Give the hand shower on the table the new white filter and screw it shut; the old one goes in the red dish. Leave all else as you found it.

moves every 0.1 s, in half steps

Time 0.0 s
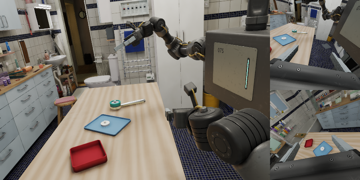C520 R475533519427533440447529580110e565554577 L532572393501527596600505498110e565590289

hold
B500500497
B501500491
B501500482
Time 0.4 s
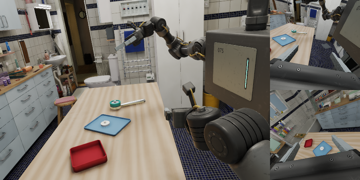C520 R476533521426533441449529581110e566554577 L531572394502527596600505496110e563590289

B502500472
R502500502 B502500463
B503500454
R502500502 L500500502 B503500448
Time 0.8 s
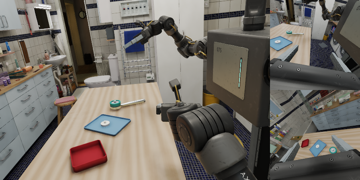C520 R488533537420533451459529586110e582554581 L527572404514527595599505484110e549590295

R502500502 B504500441
B504500436
B505500429
B505500425
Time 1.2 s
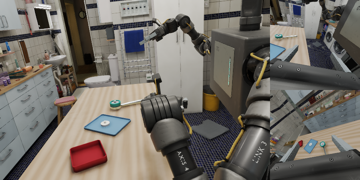C520 R511533560411533468477529593110e611554584 L523572421533527590593505465110e523590310

R502500500 L502500502 B505500422
B505500420
R502498500 B505500418
B505500419
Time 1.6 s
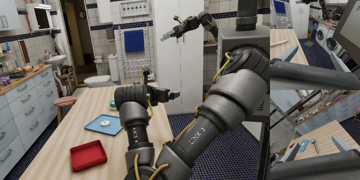C520 R545533580406533490500529596110e647555579 L523572443554527580582505443110e496591335

B505500421
B505500422
B505500425
B505500429
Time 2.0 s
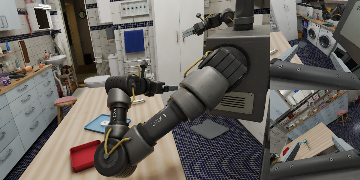C520 R581533591406533512523529593110e681555566 L527572463571527565566505425110e476590364

B505500435
B504500441
R498500498 L498500498 B503500447
B503500455
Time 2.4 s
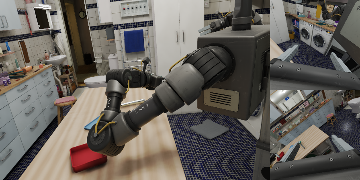C520 R609533593410533528538529588110e704555550 L534572477581527552552505415110e465590390

R498500498 B503500463
B502500472
R496500500 L498500500 B501500480
B501500490
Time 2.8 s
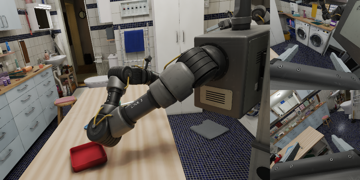C520 R621533593413533535545529584110e714555541 L537572483585527545546505411110e462590403

R496498500 L498498498
hold
hold
hold
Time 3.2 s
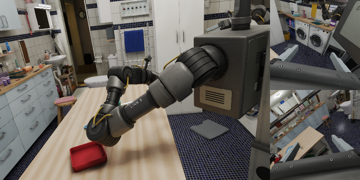C520 R621533593413533536545529584110e714554541 L537572483585527545546505411110e461590404

hold
R489510493503498504460 L496502503496500503474
R474524483509494509460 L487504507487498505500
R453542472514490516460 L478508512479496508500
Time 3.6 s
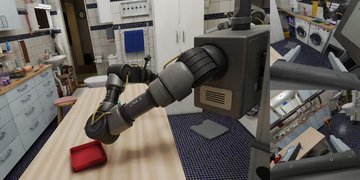C520 R617536591410528534542527587093e714558540 L536573483584531544546501411089e460588405

R438556464518486518460 L472512517473496511500
R426564459518484518460 L468514518470496515500e472436535
R421564456518484516471 L465514520468496516500e470424535
R417564454517482512500 L461516520466496518500e471418537
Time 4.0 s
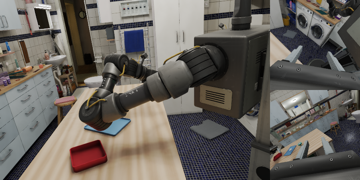C520 R602549582405514527529520593042e713572535 L529576487579548538549486414084e455577412

R413564453515482508500 L459516519466494518500e477418540
R413564455514482502500 L459516521466494518500e481420538
R412562457512484497500 L459514521468494518500e487420541
R411562457513484495500 L457516521468496518500e493422543
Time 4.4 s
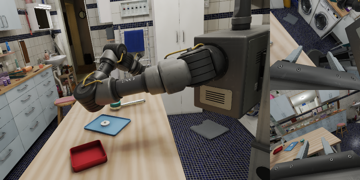C520 R584562573402511517518512598042e708576539 L521579491571565527555473421084e451561420

R409560457511482491500e440528547 L455516521468496518500e496420546
R407560456509484489500e423540551 L453518523467494520500e504420549
R406558458510484485500e409546550 L451518524467494520500e510420554
R404560458508484481500 L449520524469496522500e514416554
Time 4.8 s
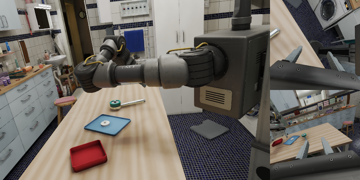C520 R566574564402518506507504600042e693584548 L511583496561579512562463431084e452545429

R404558458509484479500 L447518526469496522500e523408557
R406558460507484477500 L444520528471496525500e533406562
R404556460507484475500 L440522529471496525500e544406570
R404554462507486473500 L436528533473498527500e557412577
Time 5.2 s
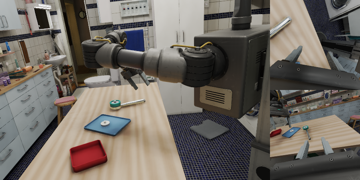C520 R546585556406533497496499600042e669591557 L499587502547588495570460441084e458526442

R406554460508488471500 L429530536475500527500e572424587
R404552462506488468500 L420534543478502532500e587436595
R406552464504488466500 L414538546484504532500e599452601
R406550462504486464500 L409542550492506535500e596476592
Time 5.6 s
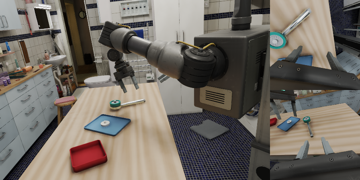C520 R526596548416553491487496599042e641590563 L483594510528594482577467445084e474513461

R406550462504488464500 L407544551500510534500e577510576
R406548462505488462500e360432509 L411546552511516529500e548528550
R406546462505490462500e364410508 L417548550517520526500e517538528
R413540467507490463500e368402496 L430546546522520521500
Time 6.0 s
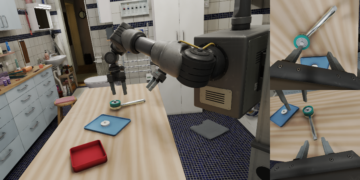C520 R507606541433573486478498597042e612577565 L465602521507599487575486435084e486517472

R421538470504492464500e372410478 L445542540524520517500
R438528476504494470500e396424473 L462532530521516511500
R459518485502496480500e428442477 L479522520515510506500
R481508494501498490500 L493512509508506503500
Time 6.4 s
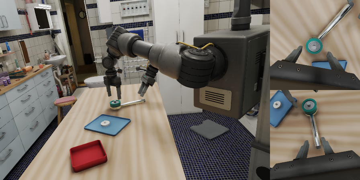C520 R496612537449585486473500596042e591562560 L457607526499600499569500428084e481520470

R494502499 L500504504
hold
hold
hold
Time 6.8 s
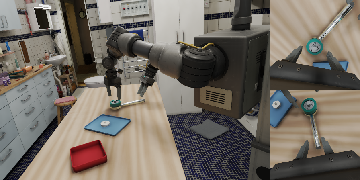C520 R495612537449585486473500596042e589561559 L457608526499600499569501427084e481521469

hold
R500514502 L502514500e496520502
R500530504 L502528502e492534501
R500542504500498500500 L498540502
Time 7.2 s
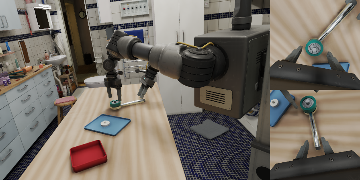C520 R495616537449585486473500596042e589562559 L457611526499600500569501427084e480524470

R498544504 L496542502
R500540502 L500538500
R500530500 L502528500
R502518498 L502516500
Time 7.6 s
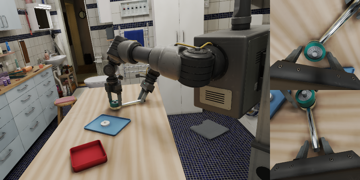C520 R495623537449585485472500596042e590566558 L457618526499600499569500427084e480529471

L500506500
R500500500
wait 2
R500498500
hold
R500498500
hold
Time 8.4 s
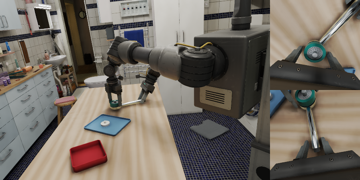C520 R495623537449585485472500596042e590567558 L457619527499600499569500427084e480530471

R500498500
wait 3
R500500500502500500474 L500500500502500500474
hold
R500500500500500500500
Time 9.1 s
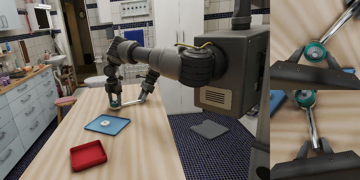C520 R495623537449585486472500596038e590567558 L457619527498600500569501427067e479530470

hold
hold
hold
L500500498500492500500
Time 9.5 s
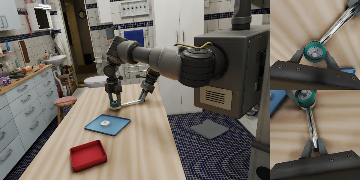C520 R495623537449585485472500596021e590567558 L457619527498600500569501427067e479530470

R500498500500500500493 L500500498500476500500
R500498500500500500504 L500500500500448500500
L500498500500416500500
L500498500500396500500
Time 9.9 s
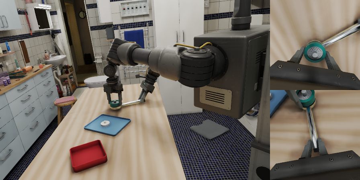C520 R495623537449585485472500596021e590567558 L457619527499600500593501463067e480532471

R502500498 L502498500502390500500
L502498498502388500500e502510498
L500498498502388500500e502502498
L500500500502388500500e502496500
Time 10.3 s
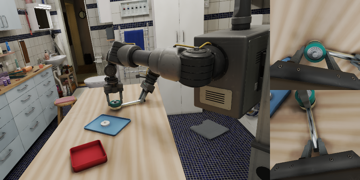C520 R495623537449585486472500596021e590567558 L457619526498600500592502539067e480534471

L500500500502386500500
L500500500502386500500e500500500
L500500500502386498500e498494498
L500500500502388500500
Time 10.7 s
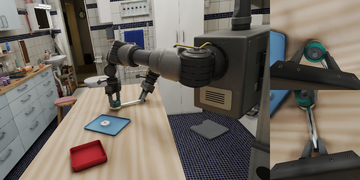C520 R495623537449585486472500596021e590567558 L457619526498600499536501593067e480534471

L500500500502388500500e500502500
L500500500502386500500
L500500500502386500500e494498499
L502500500502386500500e498494498
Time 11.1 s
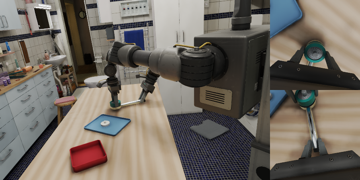C520 R495623537449585486472499596021e590567558 L457618526499600499459500591067e480535471

L500500500502388500500
L500500502502386500500e498500500
L500500502502386500500e496494500
L500500500502388500500
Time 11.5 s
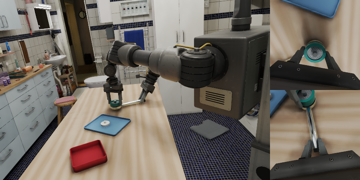C520 R495623537449585486473500596021e590567558 L457618526499600500406499534067e480534471

L500500500502388502500e496502500
L500500500502388502500e500498498
L500500500502386500500e496498498
L500500500502386500500e498500498
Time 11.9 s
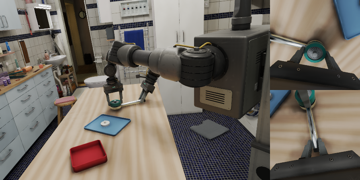C520 R495623537449585486473500596021e590567558 L457618526499600500410499457067e480534471

R500498500500500500500 L500500500502388502500
L500500500500410502500e502504504
L500500500500452500500
hold
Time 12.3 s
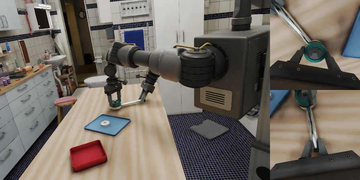C520 R495623537449585486473500596021e590567558 L457618527499600500442500419067e480535471

hold
hold
R500500500 L500500500500502502510
hold
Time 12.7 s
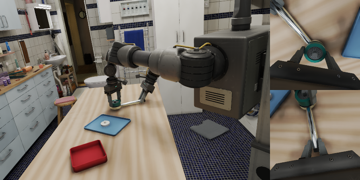C520 R495623537449585486473500596021e590567558 L457618527499600500442499419067e480535471

hold
hold
L500500498500506500500
L500498498500544500500
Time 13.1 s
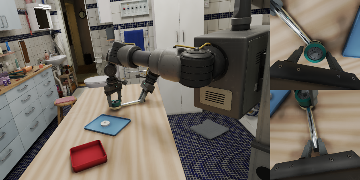C520 R495623538449585486473500596021e590567558 L457619527499600500438499421077e480535471

L500498500498588500500
L500498500498612500500
L502500500498616500500
L500500500498616500500
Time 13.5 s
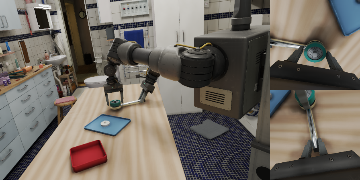C520 R495623538449585486473500596021e590567558 L457618527499600500401499486077e480531471

L500500498498616500500e502488500
L500498500500616500500e495496495
L500498500500616500500e498502498
L500502498498616500500
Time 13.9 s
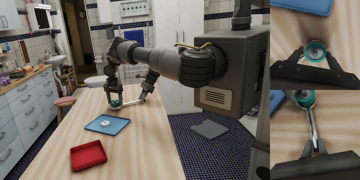C520 R495623537449585486473500596021e590567558 L457618526499600500422499563077e480530470

L500500500498616500500e504498502
L500500500498616500500e498500500
L500500500500616500500e498506498
L500498500500616500500
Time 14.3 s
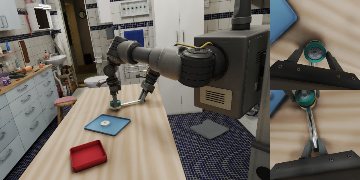C520 R495623538449585486473500596021e590567558 L457618527499600500493500600077e480530470

L500500500498618500500e498498500
L500498500498616500500e502502502
L500500500498616500500e502504502
L500500500498616500500e498500500
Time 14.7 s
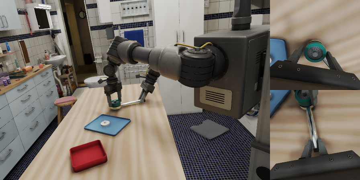C520 R495623538449585486473500596021e590567558 L457618527499600500568501574077e480530471

L500500500498618500500e498498500
L500500500498616500500e496500500
L500498500500616500500e498500498
L500500500498616500500e498500500
